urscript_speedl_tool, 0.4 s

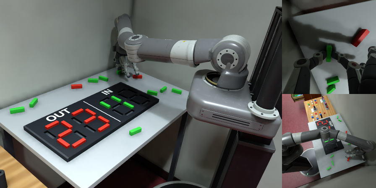R -52 607 1404, 3 100 -4, 64 -5 -77, 11, tips 0 -18 175, 30 119 162, 0 16 178, -30 113 166. Camera 1439, 5 48 88, 99 -11 0

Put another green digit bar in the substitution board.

speedl(in_tool([-0.025, 0.035, -0.079, 0.01, 0.02, -0.02]), a=5)
rq_move(255)
set_thumb([0.000, 0.003, 0.000])
set_index([0.000, -0.025, 0.016])
set_middle([0.000, 0.000, 0.000])
set_ring([0.000, -0.012, 0.008])
